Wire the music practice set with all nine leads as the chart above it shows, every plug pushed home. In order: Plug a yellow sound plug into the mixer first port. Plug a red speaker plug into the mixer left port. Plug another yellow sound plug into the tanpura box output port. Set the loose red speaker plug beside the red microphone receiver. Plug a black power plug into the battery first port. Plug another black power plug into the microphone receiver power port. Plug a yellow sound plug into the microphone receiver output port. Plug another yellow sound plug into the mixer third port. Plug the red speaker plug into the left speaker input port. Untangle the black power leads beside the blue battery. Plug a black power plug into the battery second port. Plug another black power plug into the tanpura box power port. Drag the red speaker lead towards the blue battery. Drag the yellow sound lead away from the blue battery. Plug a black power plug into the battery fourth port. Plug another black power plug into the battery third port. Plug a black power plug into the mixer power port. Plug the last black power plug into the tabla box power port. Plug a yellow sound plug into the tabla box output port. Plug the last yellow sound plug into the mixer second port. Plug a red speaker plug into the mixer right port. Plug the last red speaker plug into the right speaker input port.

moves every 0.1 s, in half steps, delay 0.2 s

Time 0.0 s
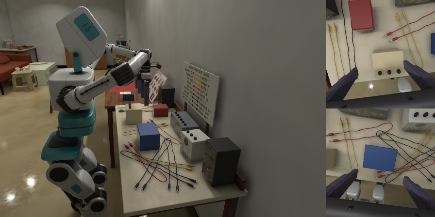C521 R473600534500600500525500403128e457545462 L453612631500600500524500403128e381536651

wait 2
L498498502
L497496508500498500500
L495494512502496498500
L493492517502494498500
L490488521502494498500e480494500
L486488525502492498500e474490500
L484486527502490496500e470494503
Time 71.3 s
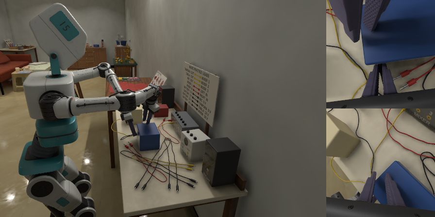C521 R474644557483593533572535439025e459576465 L457664547527596507524500403010e399568599

hold
L496500498500500502513
hold
hold
hold
L500500500500500500500
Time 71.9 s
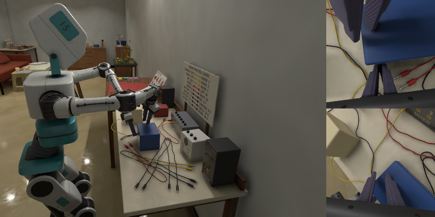C521 R474644557483593533572535439025e459576465 L456664547526596507524500403016e399568599

hold
R498516500e500502498 L496490502500504500500
R498494500e500492500 L488466501500508500500
R502466500500500498500e498474496 L477448508500528500500
R512434503499502492500 L464446519500558502500
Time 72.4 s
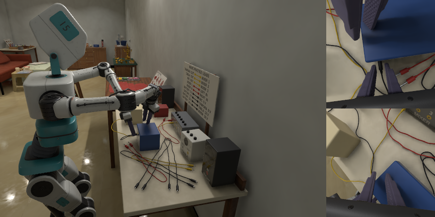C521 R474644557483593533572535439026e459576465 L455662547526596506522500402023e399567599

R533428509496504474500 L456456526500578502500
R562440521492508453500 L458472530500584502500e438500572
R570454520491508449500 L463482531500586502500e441506561
R554468515492506461500 L463484533500586502500e446516553
R533482507496504474500 L461484534500586500500e448518547
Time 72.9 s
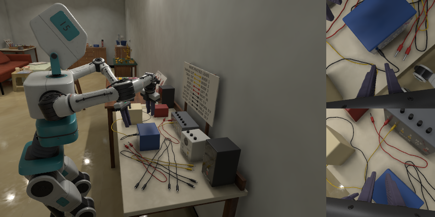C521 R483628560507595529575514435026e457564468 L445650553525596490461500408023e386562615

R514492503 L461486534500588500500e455520538
L461488534500588502500e468522527
L461486536500588502500e474518520
R500502500 L459486538502588500500e479516516
L459486538502586500500e485510511
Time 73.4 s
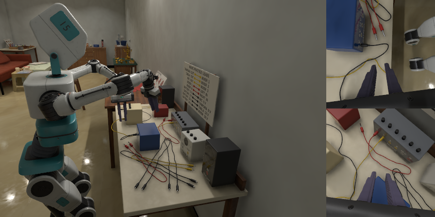C521 R489625561523594526575500433026e454559471 L434646563509596475406500466023e372567627

L459486538500586500500e491508507
L459486540500588500500e492504505
L460486542502588500500e496502502
R500500500 L462484542502586500500e498496500
L462484544500586500500
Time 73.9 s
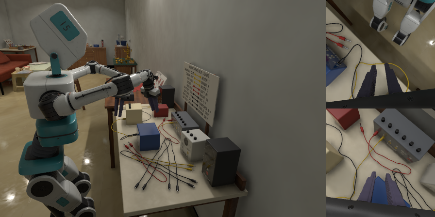C521 R489625561523594526575500433026e455559471 L422641575486597478416500554023e368570630

L462484546500586500500
L464486543500584500500
L466486541502582500500e490490503
L471488535502568502500
L482492524500546502500
